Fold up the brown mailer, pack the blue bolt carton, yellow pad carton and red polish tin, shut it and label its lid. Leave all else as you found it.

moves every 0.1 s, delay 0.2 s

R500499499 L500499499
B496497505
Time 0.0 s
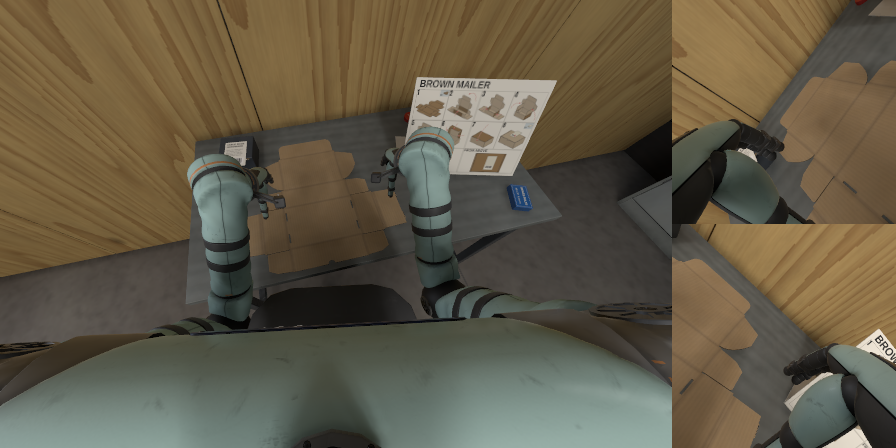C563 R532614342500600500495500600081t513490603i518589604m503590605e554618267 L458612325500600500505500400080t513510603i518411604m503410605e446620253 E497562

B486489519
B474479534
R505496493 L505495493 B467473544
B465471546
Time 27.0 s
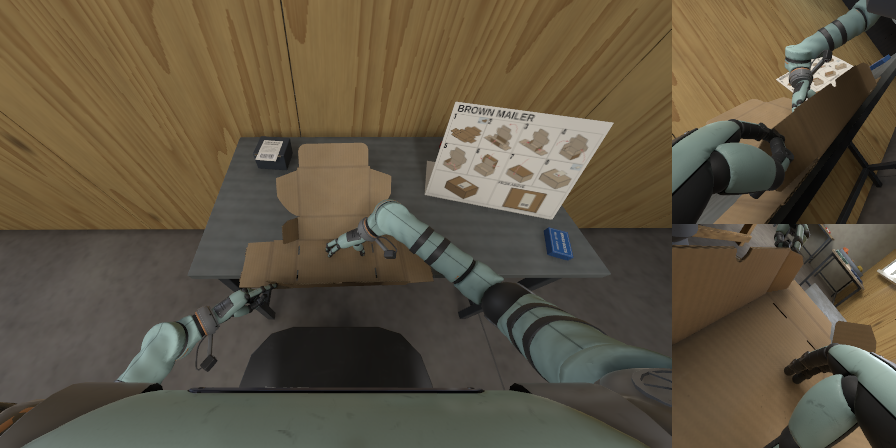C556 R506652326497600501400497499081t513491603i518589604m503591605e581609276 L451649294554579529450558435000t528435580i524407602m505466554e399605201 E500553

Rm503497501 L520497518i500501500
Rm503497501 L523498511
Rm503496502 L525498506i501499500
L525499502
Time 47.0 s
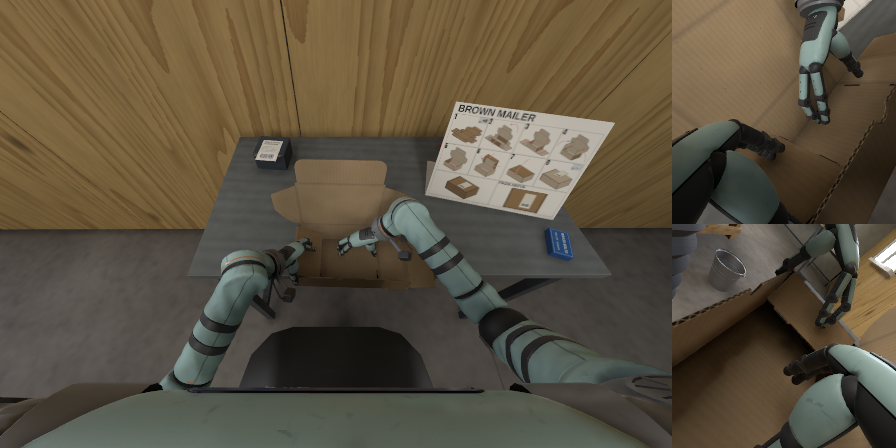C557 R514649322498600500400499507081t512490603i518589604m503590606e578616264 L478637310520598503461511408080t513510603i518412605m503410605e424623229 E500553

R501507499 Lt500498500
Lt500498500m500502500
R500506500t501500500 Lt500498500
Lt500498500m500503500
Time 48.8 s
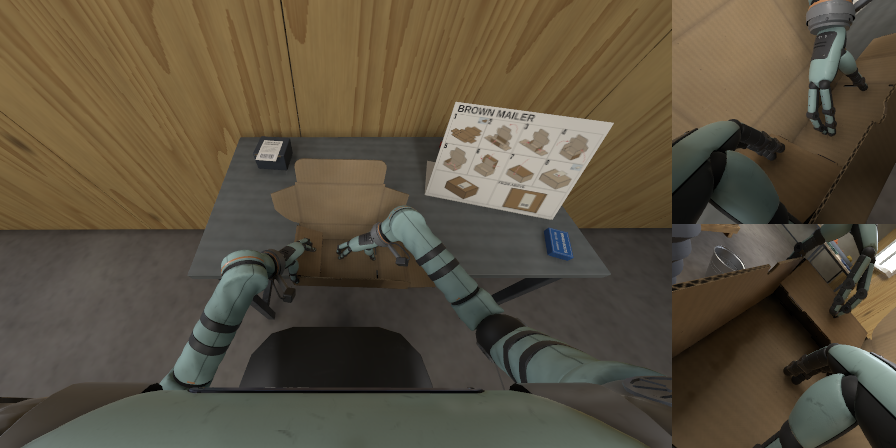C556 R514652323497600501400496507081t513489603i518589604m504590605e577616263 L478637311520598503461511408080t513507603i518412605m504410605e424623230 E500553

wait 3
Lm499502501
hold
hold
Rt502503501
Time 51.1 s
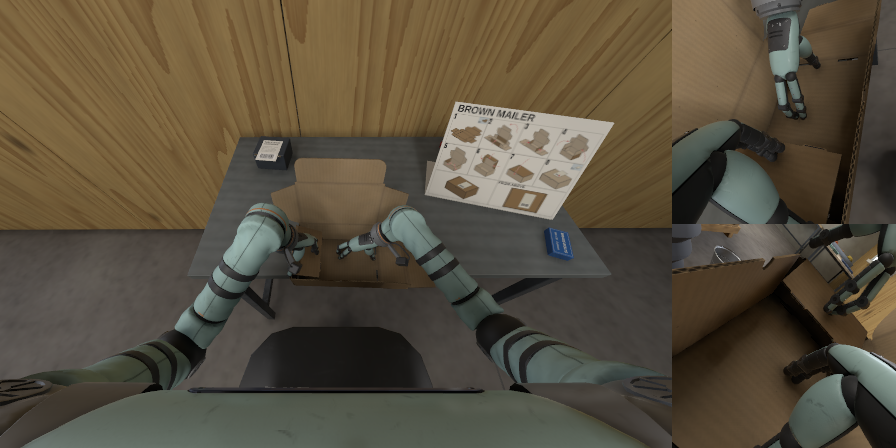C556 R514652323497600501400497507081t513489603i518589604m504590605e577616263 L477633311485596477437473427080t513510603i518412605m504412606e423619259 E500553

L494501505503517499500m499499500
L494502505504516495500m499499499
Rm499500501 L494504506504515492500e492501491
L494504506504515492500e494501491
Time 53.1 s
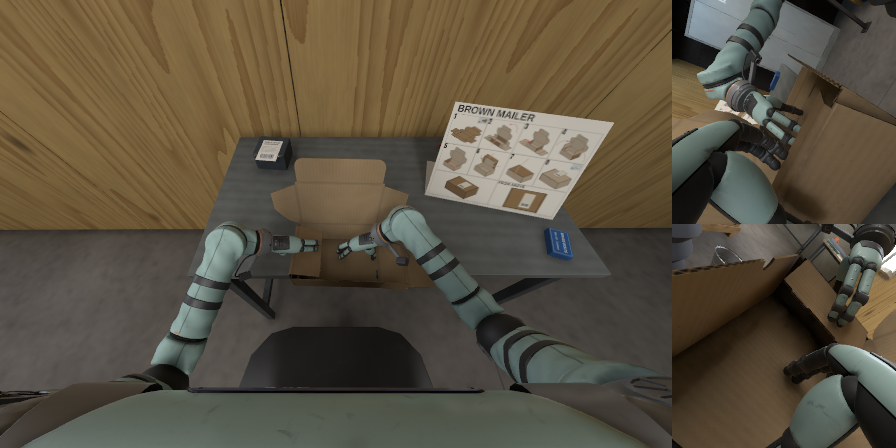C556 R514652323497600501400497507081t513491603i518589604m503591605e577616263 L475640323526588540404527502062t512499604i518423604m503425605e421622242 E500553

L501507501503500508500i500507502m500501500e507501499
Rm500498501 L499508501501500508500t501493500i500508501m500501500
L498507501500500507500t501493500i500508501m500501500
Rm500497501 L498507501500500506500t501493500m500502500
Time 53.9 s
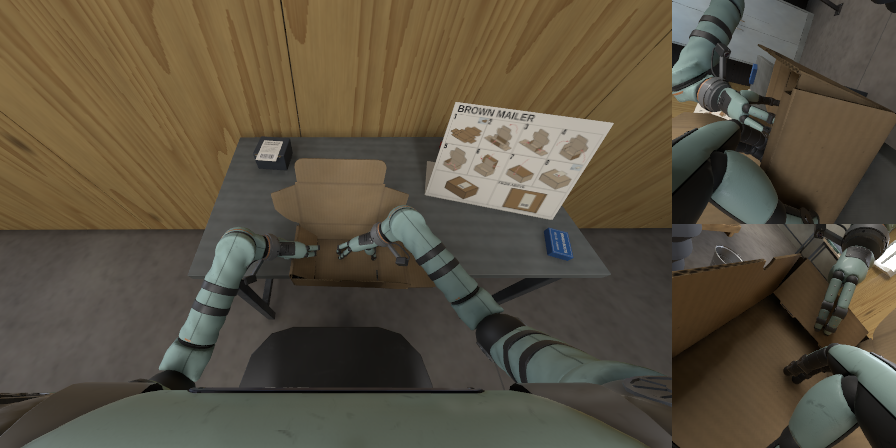C556 R514652323497600501400497507081t513490602i518589604m503590605e577616264 L475645324512588545401511504043t512488605i517434605m503431605e424623241 E500553

L498504501499500506500t501493499i500507499m500504499
L497504501497500506500t501493499i500508499m500504500
L496504501496500505500t501493499i500508499m500504500
Rm500496502 L496505502494500504500t501492499i500508499m500504500
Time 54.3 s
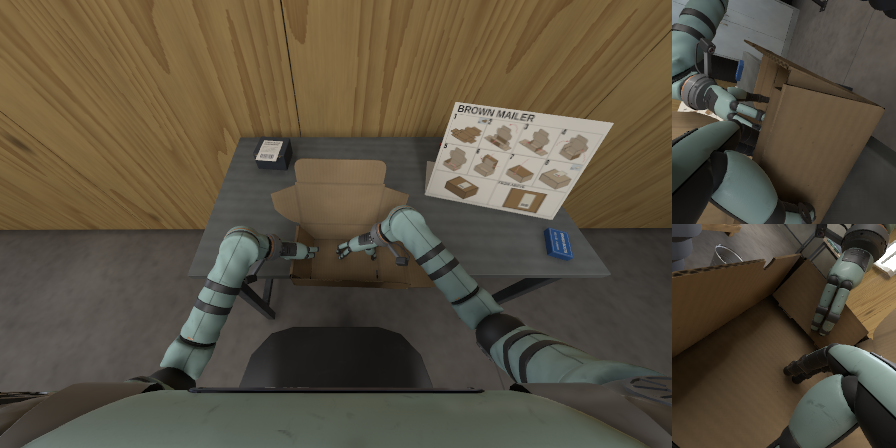C556 R514652323497600501400497507081t513490602i518589604m503590605e577616264 L474647324505590544400503504033t513483604i517438605m504435604e423623243 E500553

L495506502492500505500t501492499i500509499m500504500e500499512
L494506502492499505500t500491499i500509499m500504500
L495506502492499504500i500510498m500504499
L495506501492500504500t500493498i500511497
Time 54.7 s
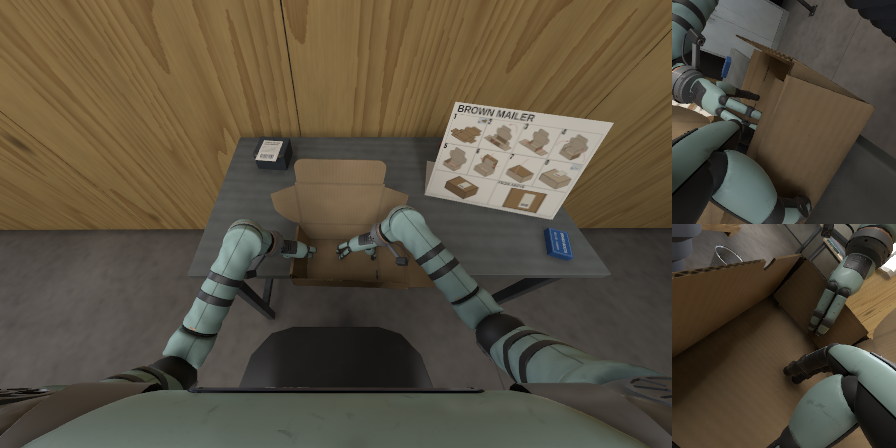C556 R514652323497600501400497507081t513490602i518589604m503590605e577616264 L472648324499594535400497504023t513477603i517441605m504440605e423622248 E500553

L496505501493500504500t501493498i500512497m500503499
Rm500495502 L496505501495500503500t501493498i500512497
Lt501492498i500512497
Lt501491498i500513497m500502500
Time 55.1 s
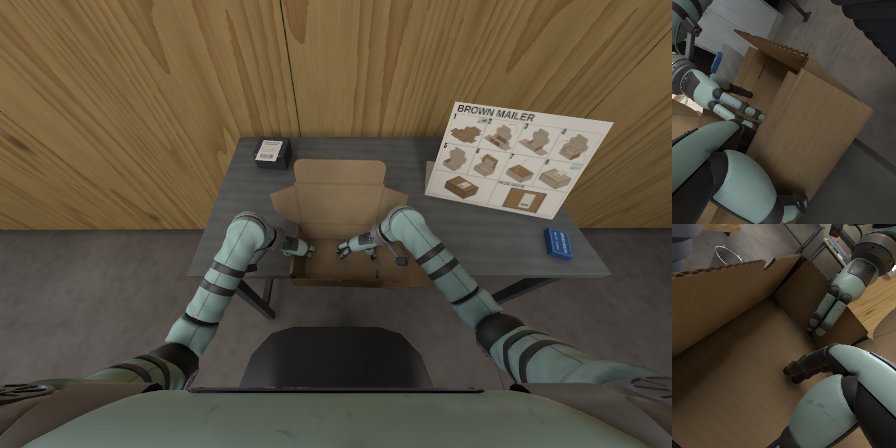C556 R514652323497600501400497507081t513490602i518589604m503591605e577616264 L472649324495596526400493504019t512474603i517443604m503443604e422621253 E500553

hold
Rm500494502 Lt502489497i501514497m500503500
L496505500498500501500t502489496i501515496m500503499
L497506500495499502500t502488496
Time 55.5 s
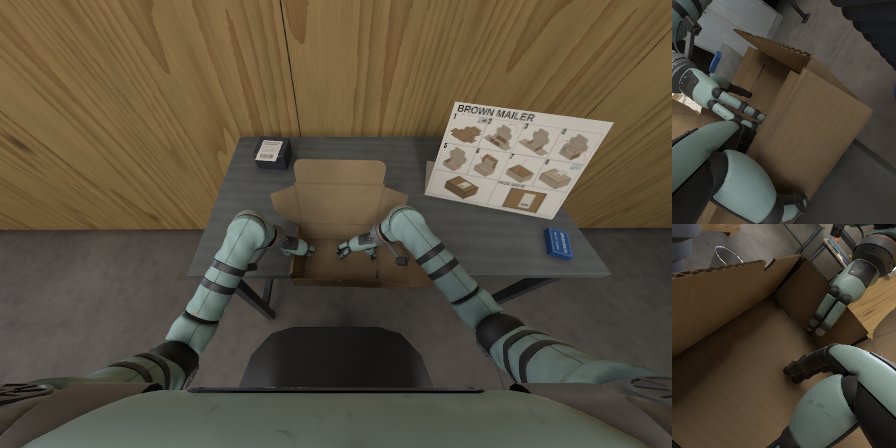C556 R514652323497600501400497507081t513490602i518589604m503591605e577616264 L472649324495596526400493504018t512474603i517444604m503443604e422621253 E500553

L497506500493499503500t502487496i500515495
L497507499492500503500t502486495i500515495
Rt500504501 L496507499493500502500t502485495i500516495m500502500
L496507499496500500500t503482493i500514496m500503499
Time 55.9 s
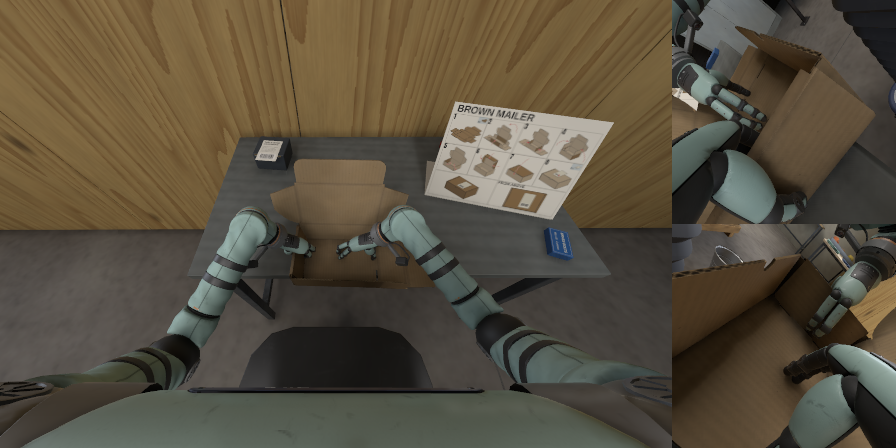C556 R514652323497600501400497507081t513490602i518589604m503591605e577616264 L472650324492598518400491504016t512474603i517445604m503444603e422620257 E500553

Rm500493502 L496506498498500497500
L496506498499500496500
L496505498499501496500
L496505498499501496500
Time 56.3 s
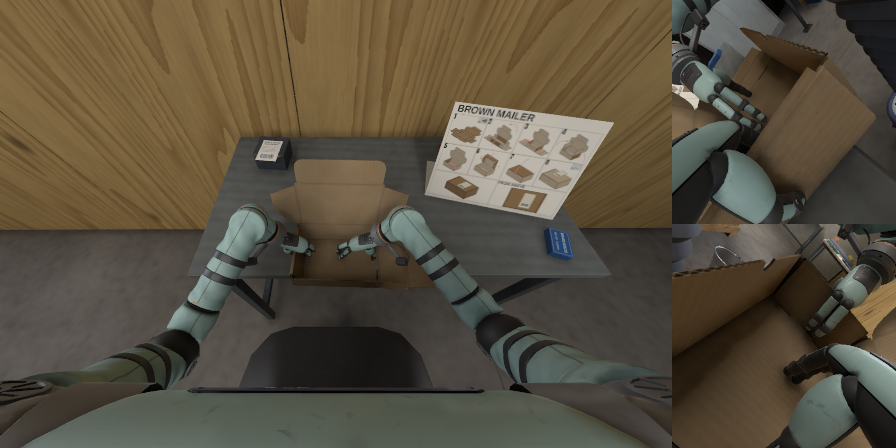C556 R514652323497600501400497507081t513490602i518589604m504590605e577616263 L472650324496599515400496503015t512472602i517445604m503444603e421619257 E500553

L497504499499500495500
L497504498499500495500
L497503498499500496500e503502494
L498503498499501496500
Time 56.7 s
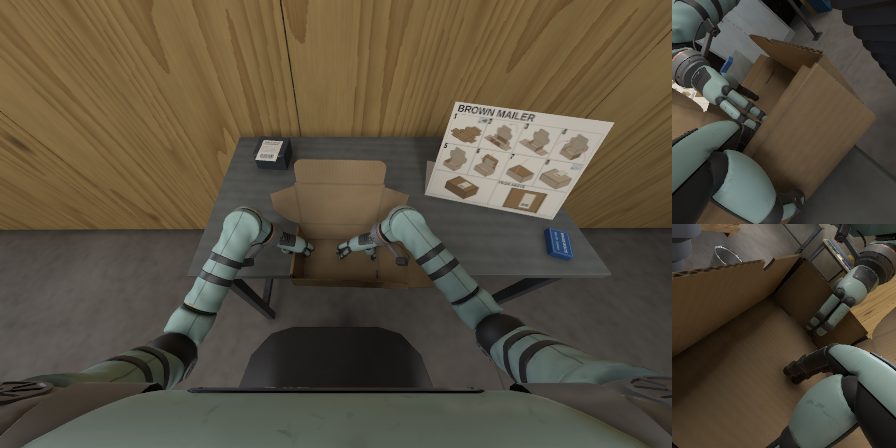C556 R514652323497600501400497507081t513490602i518589604m504590605e577616263 L471650324504599514400503503015t511471602i517444605m503443603e421620255 E500553

L498503498500501495500
L498502498500500495500
L498502498499500496500t504486495i500517494m501505498
hold
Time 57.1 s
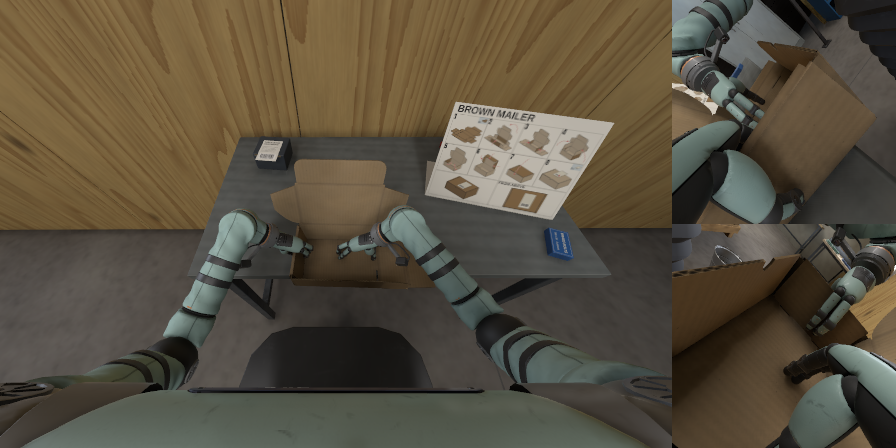C556 R514652323497600501400497507081t513490602i518589604m504590605e577616263 L471650324511598514401510503015t511471601i517444605m503443604e421620254 E500553

hold
Rm499494502
Rt499504501
hold
Rt499504500m499494501
hold
hold
Rt499505501
Rm499493502
Rt498505501
hold
Rm499493503
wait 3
Lt504487496i499517494m500506498
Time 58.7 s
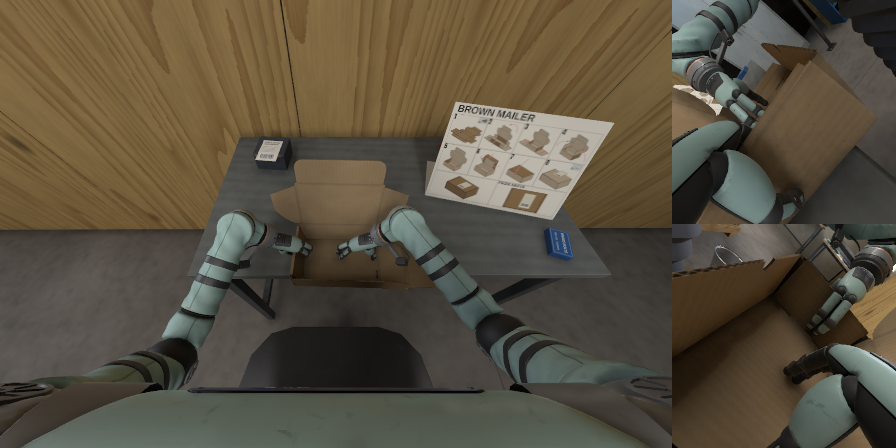C556 R514652323497600501400497507081t513490602i518589604m503590605e577616263 L471650324512598514401512503014t512471602i517444605m504443604e421620254 E500553

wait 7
L499503498500500505500
L500505498500500510500
L501507498500500512500
L500508497499500512500
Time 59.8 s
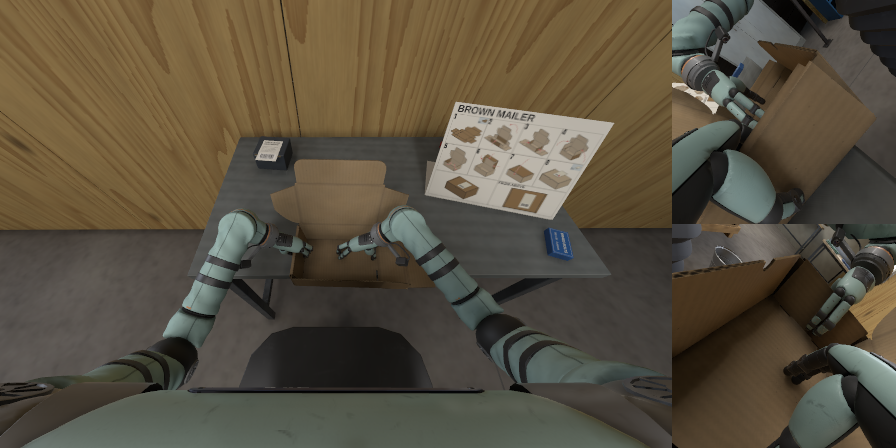C556 R514652323497600501400497507081t513490602i518589604m503590605e577616263 L471650324505599515400505503014t512471602i517445604m504444604e421620255 E500553

L499507497499501505500t503485494i500514495m500503499
L498505498499501498500
Rm499493502 L497505498499500495500
Rt499504500m499493501 L497504498499500494500
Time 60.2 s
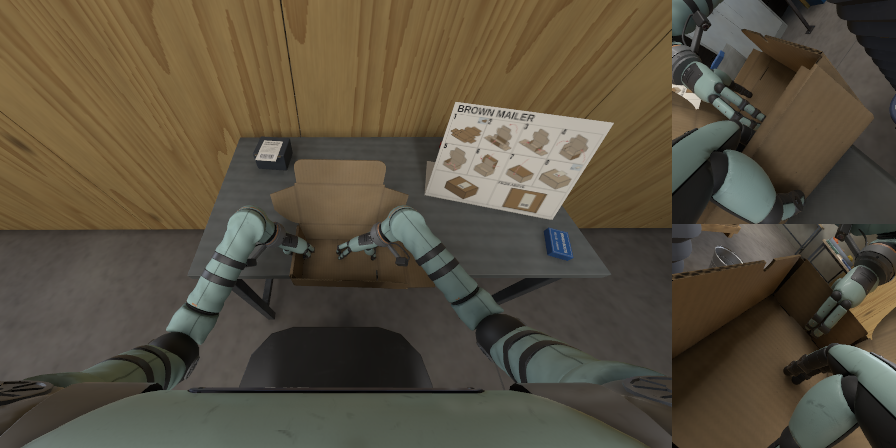C556 R514652323497600501400497507081t512490602i518589604m503590605e577616263 L471650324498599515400497503013t511472602i517446604m504445603e421620256 E500553

L497503498499500494500
L497502498499501494500
Rt500504501 L498502498499501494500
L498501498499500494500
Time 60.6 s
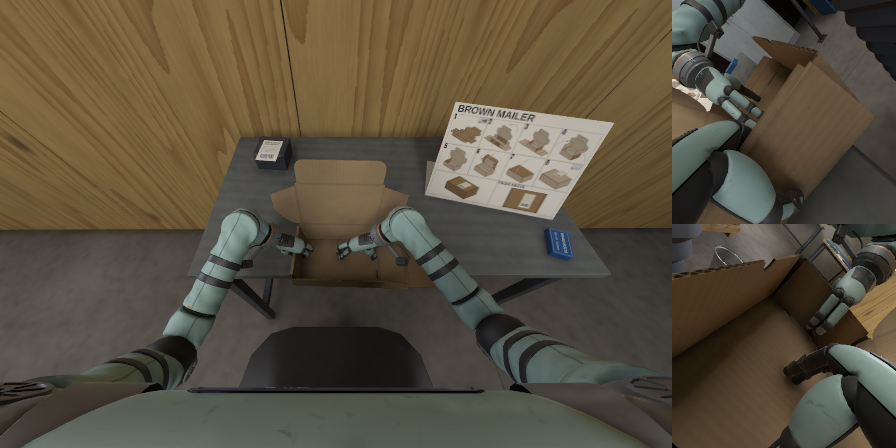C556 R514652323497600501400497507081t513490602i518589604m503590605e577616263 L471650324507599514400507503013t511471602i517446604m504445603e421620254 E500553

Lt504482494i500519494m500508498
hold
hold
Rm499493503
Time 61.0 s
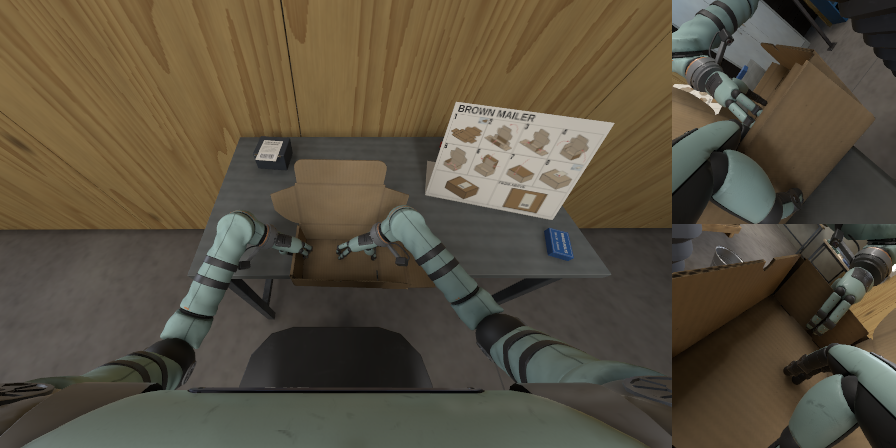C556 R514652323497600501400497507081t513490602i518589604m503589605e577616263 L471650323512598514401512503011t511470602i518446605m503445604e421620253 E500553

hold
hold
Rm499493502
hold
hold
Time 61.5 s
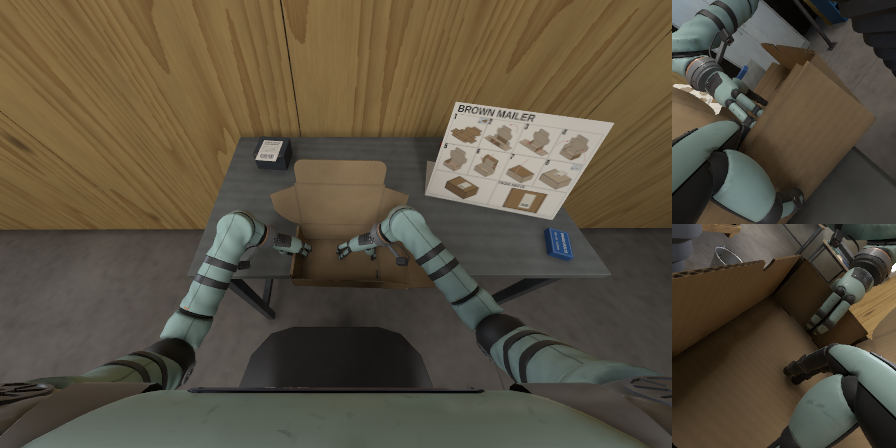C556 R514652323497600501400497507081t513490602i518589604m503590605e577616263 L471650323512598514401512503010t511470602i517447605m503446604e420620254 E500553

Rm499494502
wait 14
Lt505483493i499519492m500508497
hold
Rm499494501
hold
L500503498500501504500e504501500
L501504498500500510500
L501506498500500512500
L501507498500500512500
L499506498499500506500t504481492i500515494m501504499
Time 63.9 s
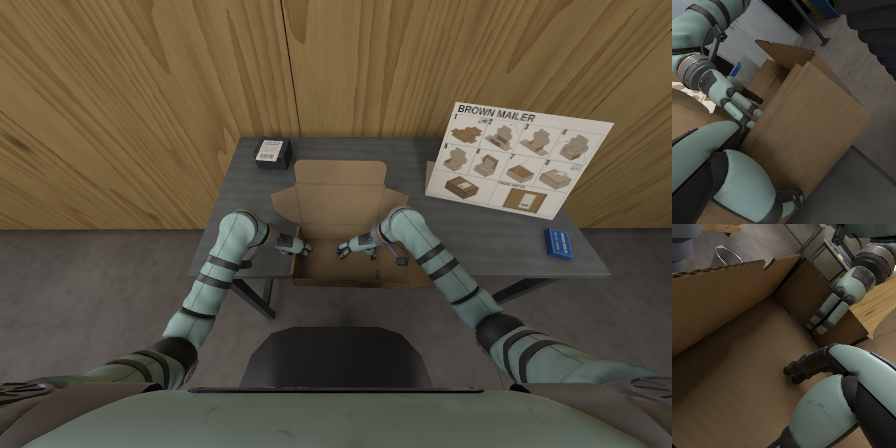C556 R514652323497600501400497507081t513490602i518589604m503590605e577616263 L471650324503599514400503503010t511470602i517448604m503447603e422620255 E500553

Rm500494502 L498505498499501498500
L497504498499501495500
Rt501504501 L498504498499500494500
L498503498499500494500
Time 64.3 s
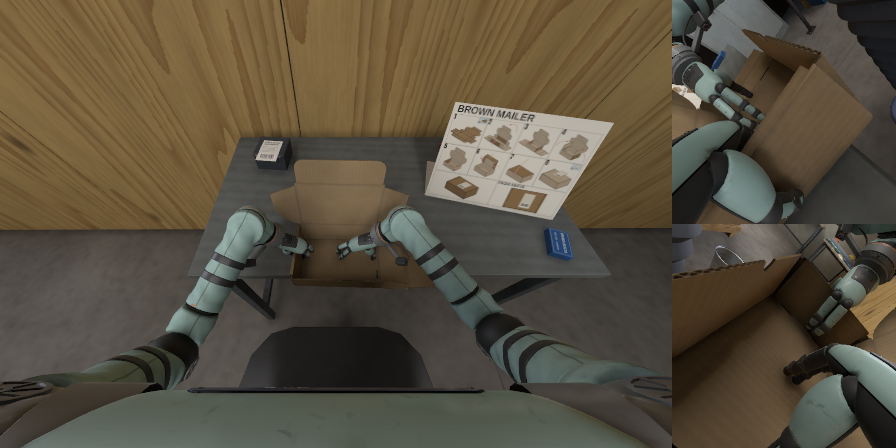C556 R514652323497600501400497507081t513490602i518589604m503590605e577616263 L471650324499599515400498503009t511471602i517449604m504448603e421620256 E500553

L498502498499500494500
L498502498499500494500
Rm499494503 L498501498499501494500
Lt504483493i500516494m500506498
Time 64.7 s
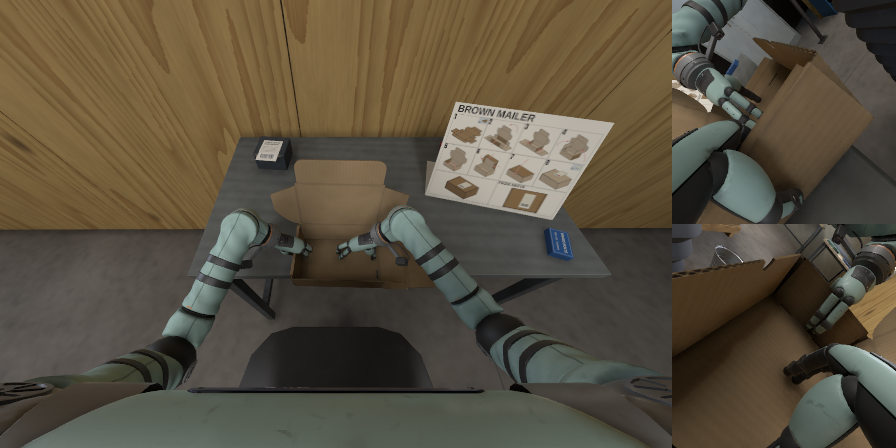C556 R514652323497600501400497507081t513490602i518589604m504590605e577616263 L471650323508599514400508503009t511470602i517448604m504447604e421620254 E500553

L500501498500500498500
Rm499495502
hold
hold
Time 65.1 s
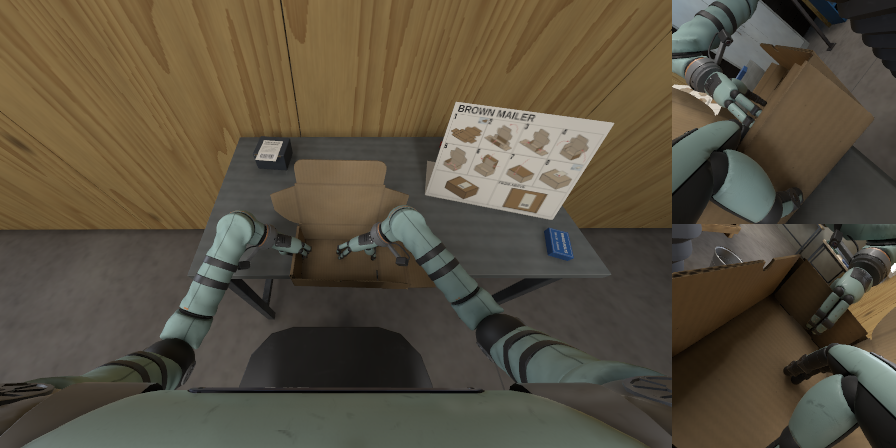C556 R514652323497600501400497507081t513490603i518589604m504589606e577616263 L471650323513598514401512503009t511470602i517448605m504447604e421620253 E500553

hold
hold
Rt500504500
hold
Rm498495501
hold
hold
hold
hold
hold
hold
hold
Lt505484494i500517493m500507497
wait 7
Rm499495502
L500502498499500502500
L500503498499500507500
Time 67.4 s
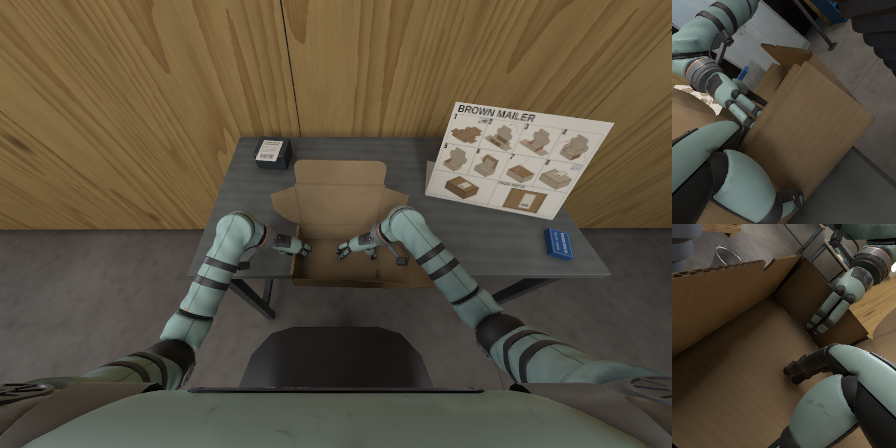C556 R514652323497600501400497506081t513491602i518589604m503590605e577616263 L471650323513598514401512503009t511470602i517449605m503448604e421620253 E500553

L501505498500501511500e504500504
L501506498500501513500e506500504
L500506498500500510500
L499506498499500502500
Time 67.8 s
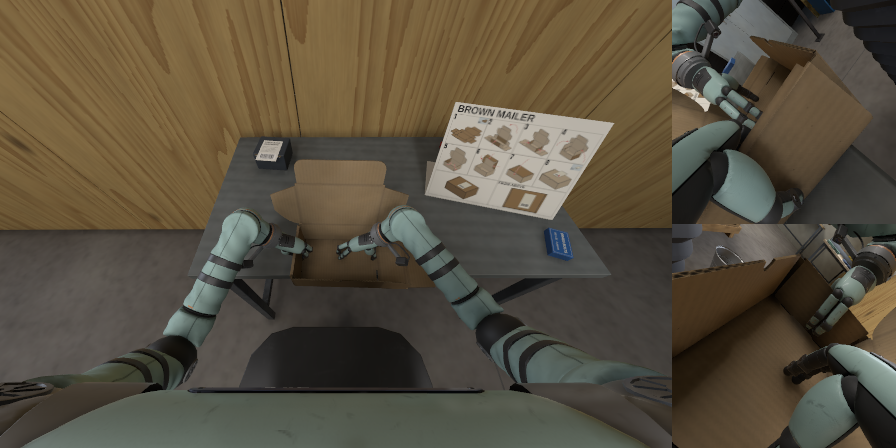C556 R514652323497600501400497507081t513491602i518589604m503590605e577616264 L471650324499599515400498503008t511470602i517449604m503449603e422620256 E500553

L498505498499500496500t504481492i500514494m500503499
L497504498499500495500
L498503499499500494500
L498503499499500494500
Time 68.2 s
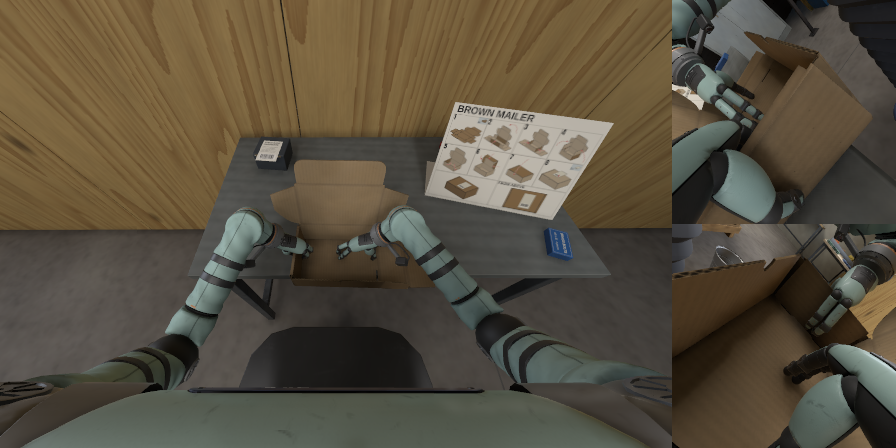C556 R514652323497600501400497507081t513491602i518589604m503590605e577616263 L471650323501599515400500503009t511470602i517449604m503449603e421620255 E500553

L498502498499500494500
L498501498499501493500
L499501499499501494500
Lt505483493i500516494m501505498
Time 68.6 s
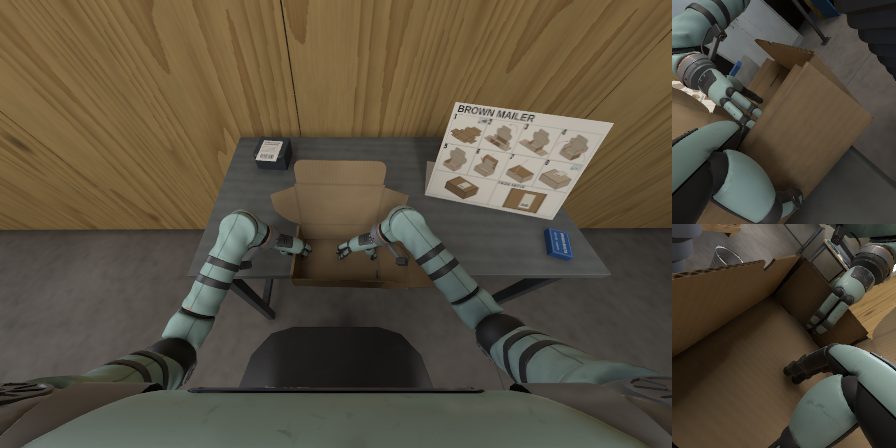C556 R514652323497600501400497507081t513491602i518589604m504590605e577616263 L471650323510598514401510503008t511470602i517449604m503448604e421620253 E500553

hold
L500501498500500500500
hold
Rm498494503
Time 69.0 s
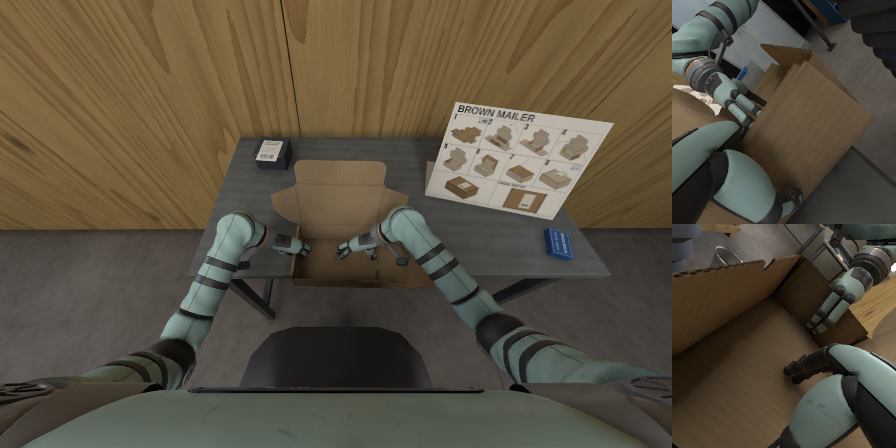C556 R514652323497600501400497507081t513491602i518589604m504590605e577616263 L471650323512598514401512503008t511469602i516449605m504448604e421620253 E500553

hold
hold
Rm498494502
hold
hold
Rm498495501
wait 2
Lt505484494i501516493m500506497
hold
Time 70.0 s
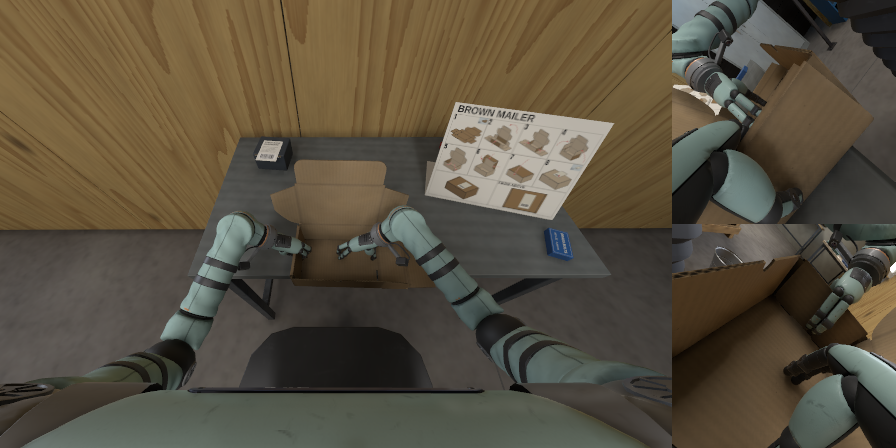C556 R514652323497600501400497506081t513491602i518589604m503589605e577616263 L471650323512598514401512503008t511469602i516449605m504448604e421620253 E500553

hold
Rt501502501
hold
L499501498
hold
Rt501503500
Rm499496501
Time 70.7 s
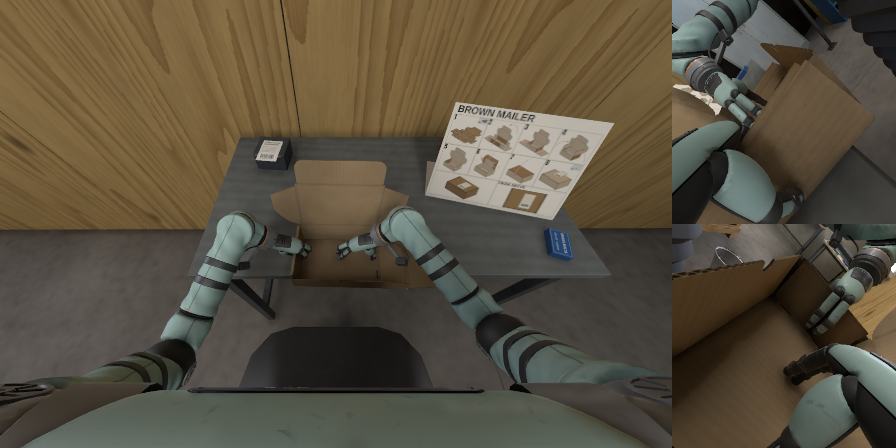C556 R514652323497600501400497506081t513491602i518589604m503589605e577616263 L471650323512598514401512503008t511470602i519449605m503448604e421620253 E500553

R502507500499501498500
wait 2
Rm498495502
L500502498499500502500
L500503498500500507500
L501504498500501511500
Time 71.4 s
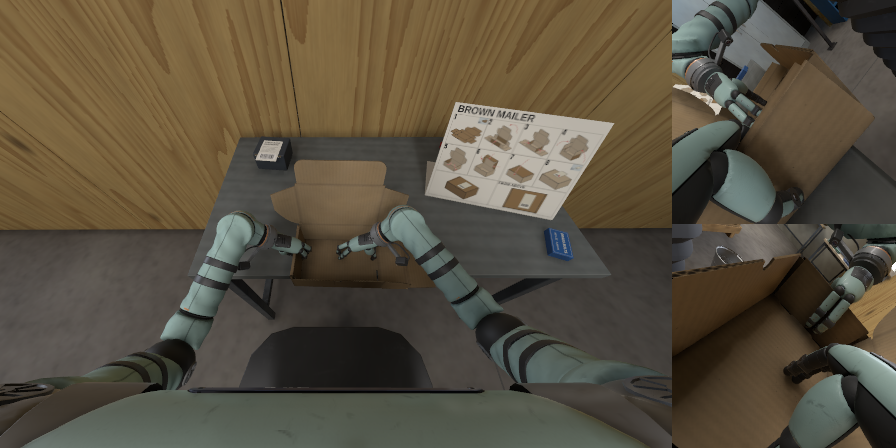C556 R514652323498600501400497507081t513492602i518589604m504590605e577616264 L471650324511598514401511503008t511470602i519449605m503448604e421620253 E500553

L501506498499501512500
L500506498499500509500
L499505498500500503500t504481492i498514494m500503499
L498505498499500497500
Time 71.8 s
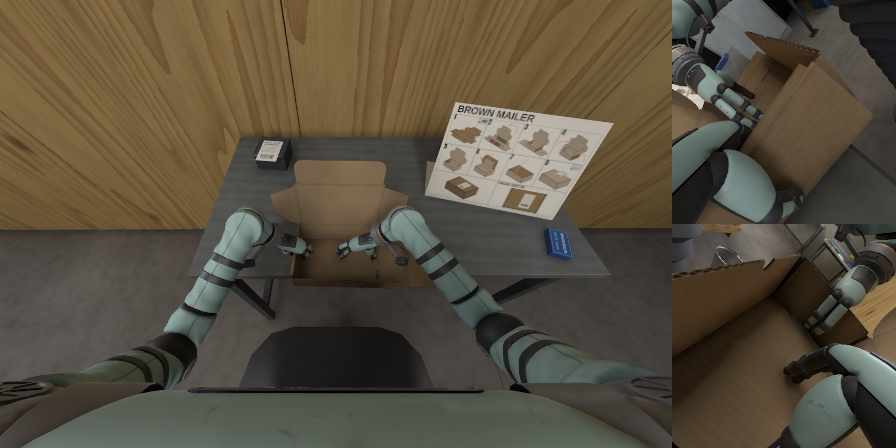C556 R514652323498600501400497507081t513492602i518589604m504590605e577616264 L471651324496599514400496503008t511471602i519450604m504449603e421619257 E500553

L497504498499500494500e502503493
L498503498499501494500
Rm498494503 L498502499499501494500
L498502499499500494500
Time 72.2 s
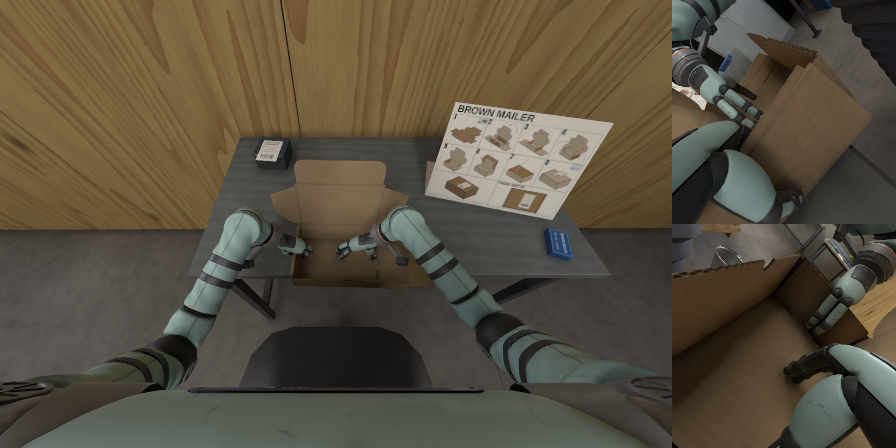C556 R514652323497600501400497507081t513492602i518589604m504590605e577616264 L471650323503599514400503503008t511470602i516449604m503448603e421620255 E500553

L498501498500500494500
Rm498494502 L499501499500500495500
L499501499499500497500t505483493i500516494m500505498
hold
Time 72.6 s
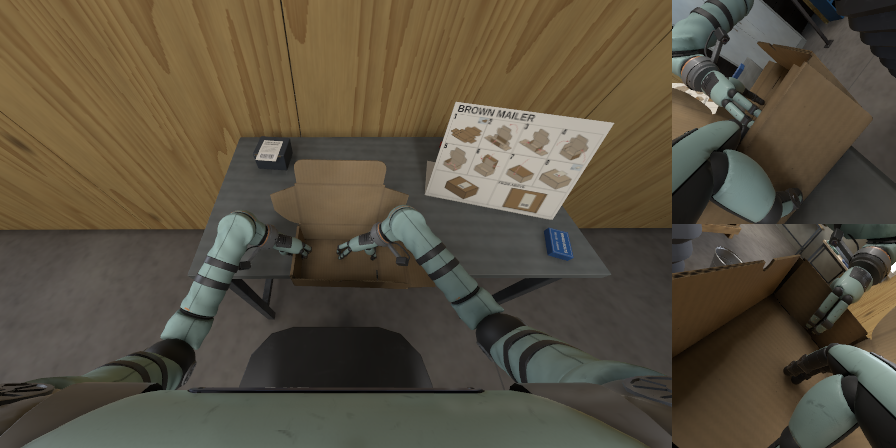C556 R514652323497600501400497507081t513492602i518589604m504590606e577616263 L471650323511598514401511503008t511469602i517449604m503448604e421620253 E500553

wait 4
Rm498494501
hold
hold
hold
Lt504484494i501516493m501506497
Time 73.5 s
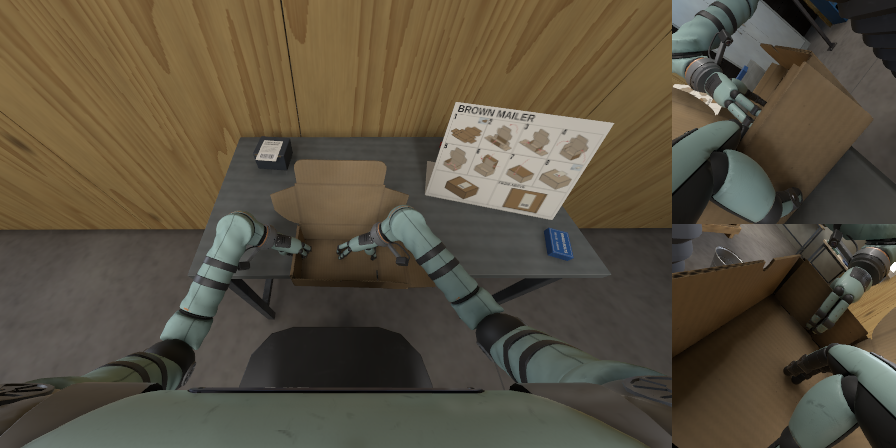C556 R514652323497600501400497507081t513492602i518589604m504590605e577616264 L471650323512598514401512503008t510469602i516449605m503448604e421620253 E500553

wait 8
Rm497494502
hold
hold
hold
hold
L500502498500501505500
L501504498500501511500
L501505499500500513500
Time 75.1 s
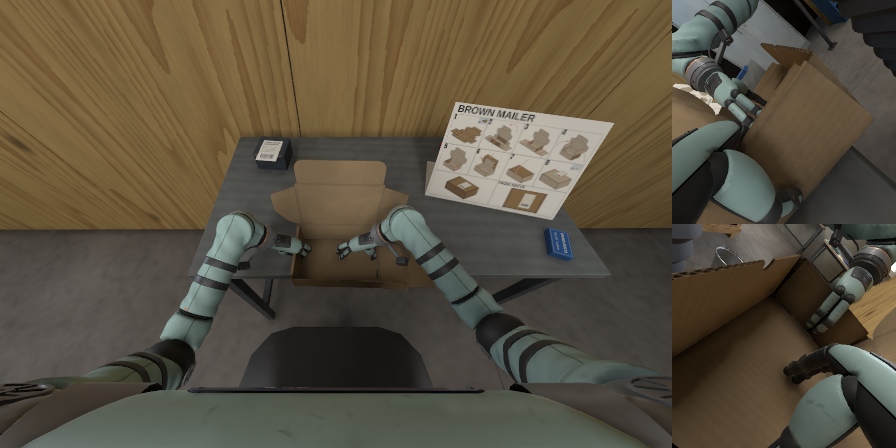C556 R514652323497600501400497506081t513492602i518589604m503590605e577616264 L471650323509599514400509503008t510469602i518449605m504448603e421620254 E500553

L501506498500500511500
L500506498499500504500
L498505499499500498500t505481492i499514494m500503499
Rm498493503 L498504499499501495500
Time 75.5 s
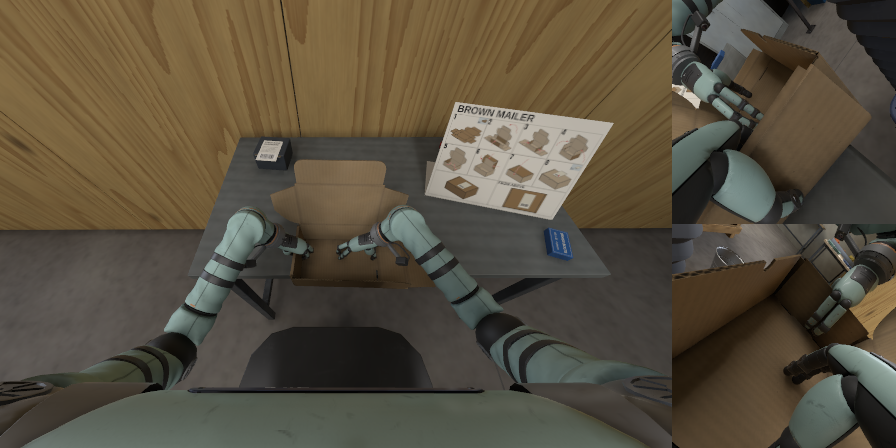C556 R514652323497600501400497506081t513492602i518589604m503590605e577616264 L471650324496599515400496502008t510471602i518450604m504449602e421619256 E500553

L498503499499501494500
Rt502502501 L498503499499500494500e502502493
Rt502502500 L498502499499500494500
L498501499499500494500
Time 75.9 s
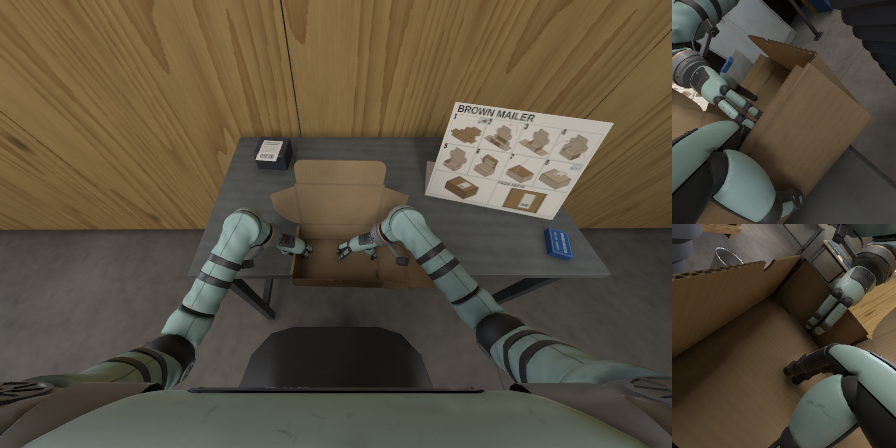C556 R514652323497600501400497506081t513492602i518589604m503590606e577616264 L471650323504599514400504503008t511470602i516449604m503448603e421620255 E500553

R501507500 L499501499500500494500t504483493i500515494m500505498
Rm498493502 L499501499500500496500
Rt502502501m498493501
hold
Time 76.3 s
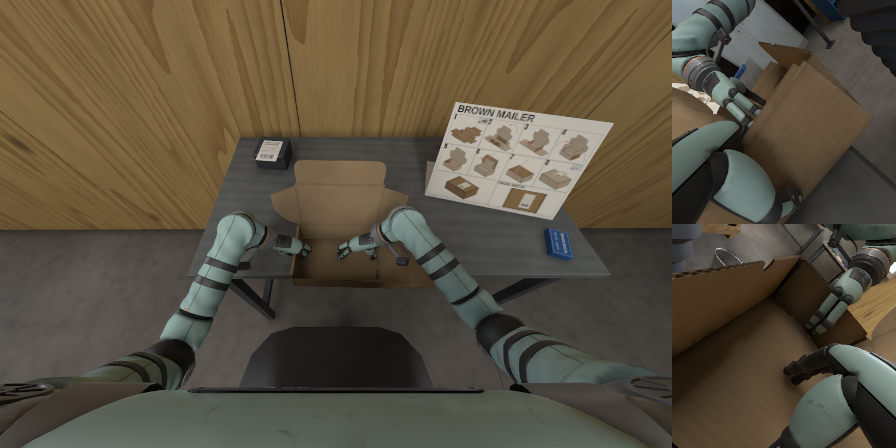C556 R514652323496600501400496506081t513492602i518589604m503590606e577616263 L471650323512598514401512503008t510469602i516449604m503448603e420620253 E500553

hold
Rt502503501m499494501
hold
hold
hold
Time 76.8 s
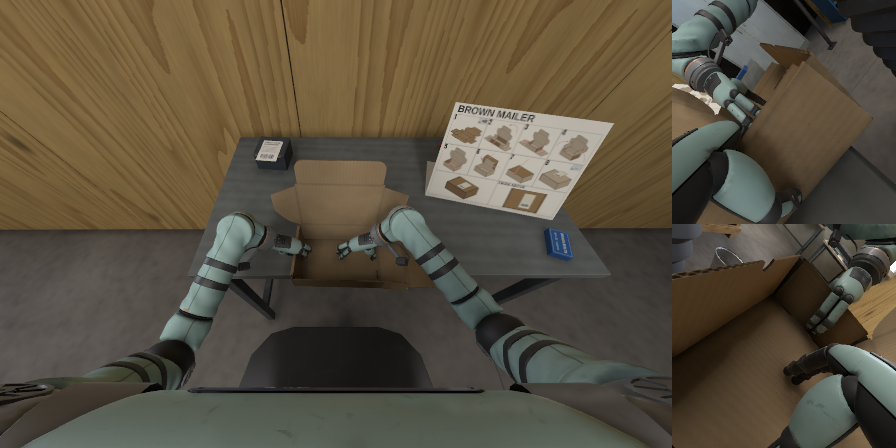C556 R514652323497600501400497507081t513491602i518589604m503589605e577616264 L471650323512598514401512503008t510469602i516449604m503448603e421620253 E500553

Rm498494502
hold
hold
Rt503502500
hold
hold
Lt504485494i501516494m501506498
hold
Lt504482493i500519493m501509497
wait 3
Rm499494503 L499501500
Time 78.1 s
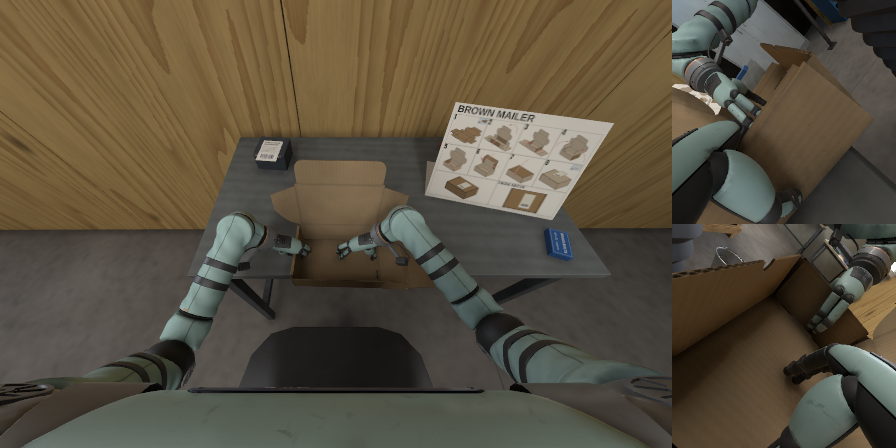C556 R514652323497600501400497506081t513492602i518589604m503590605e577616264 L471650323512598514401512503008t509470602i513450605m504449604e421620253 E500553

hold
hold
hold
Li503519491m500508496
hold
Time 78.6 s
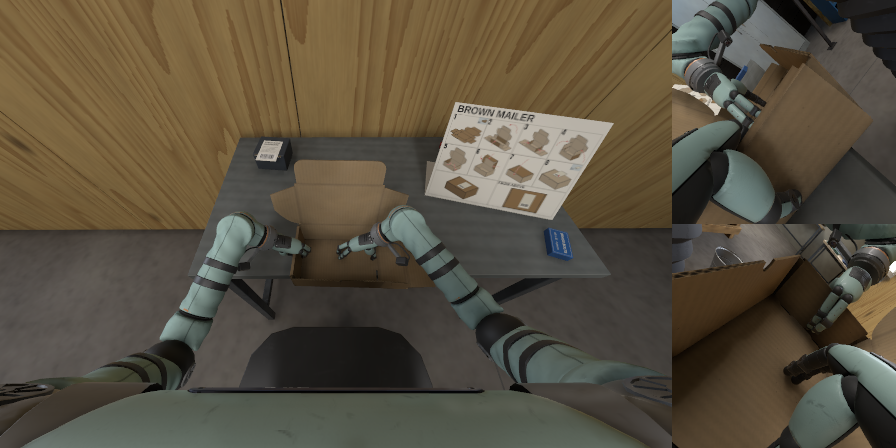C556 R514652323497600501400497506081t513492602i518589604m504590606e577616264 L471650323512598514401512503008t509470602i514450605m504449604e420620253 E500553

Rm498494501
Li499517492
Rm498494501
hold
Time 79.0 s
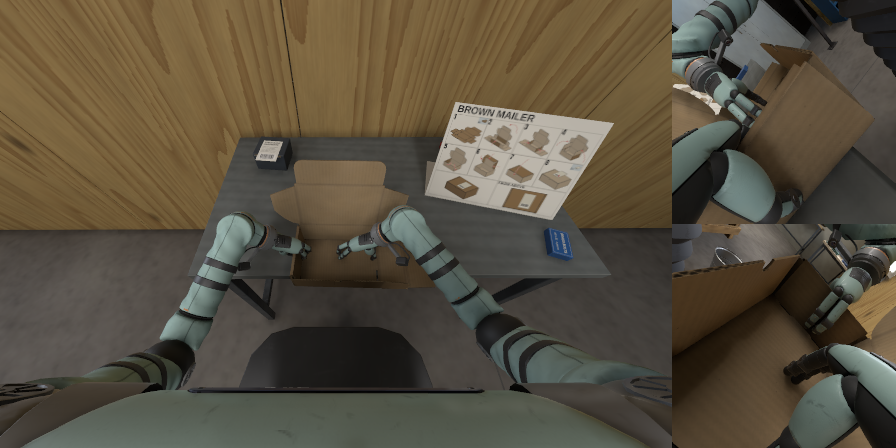C556 R514652323497600501400497506081t513492602i518589604m504590605e577616263 L471650323512598514401512502008t510470602i517450605m504449604e420620253 E500553

hold
R501509500 Li503519492
R501510500
L498501500
L497500500499501499500
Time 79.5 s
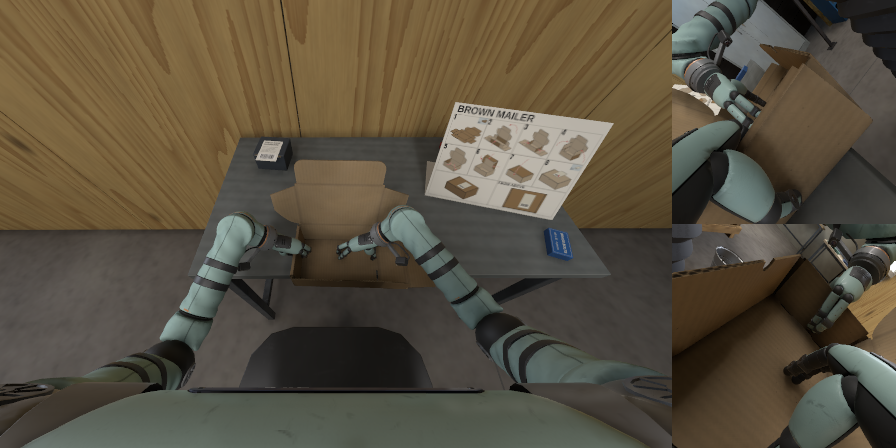C556 R514652323497600501400497506081t513492602i518589604m504590605e577616264 L471650323512598514401512503008t509470602i513450605m503449604e420620253 E500553

Rt504502501
L496500501
Rt503502500 L496500500500499499500
L496500500t505483494i503521491
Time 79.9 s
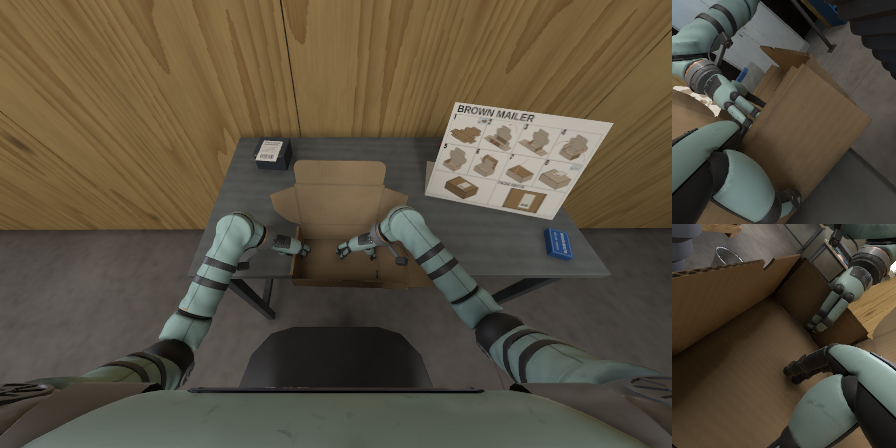C556 R514652323497600501400497506081t513491602i518589604m504589605e577616264 L471650323513598513401513504007t509469602i513449605m503448604e420620253 E500553

L495499500
hold
Rt503502501 Lt503484494i500520491m500511495
hold
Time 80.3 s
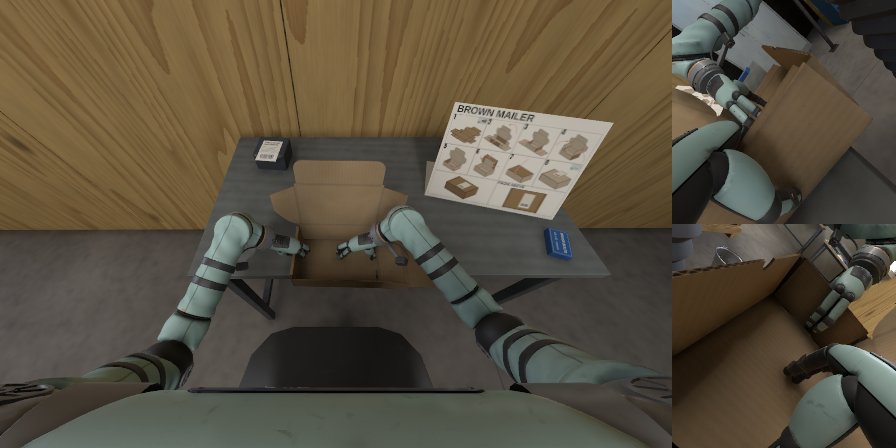C556 R514652323497600501400497506081t514492602i518589604m504590605e577616264 L470650323514598514401514503007t510468602i518448606m503447604e419620253 E500553

hold
Li503522490m501510495
Rm498493503
hold
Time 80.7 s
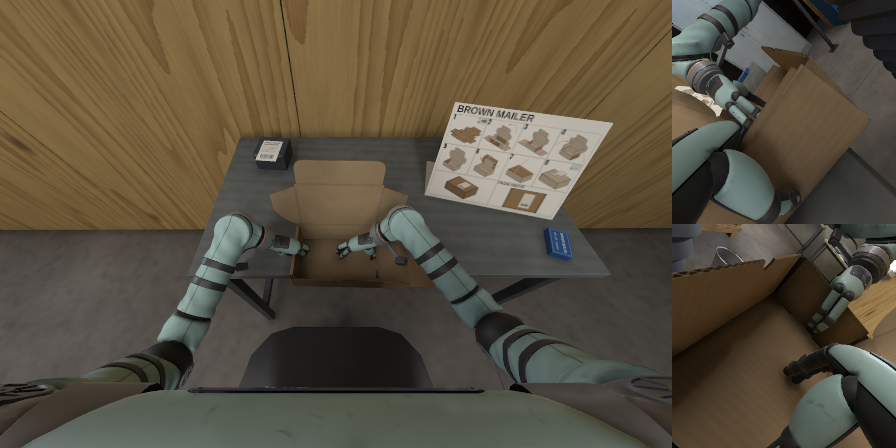C556 R514652323498600501400498506081t513492602i518589604m504590605e577616264 L470650323514598514401514503007t509468602i515448606m502447604e419620253 E500553

Rm497493503 Lt503485494i498519492
hold
Li496517492
hold
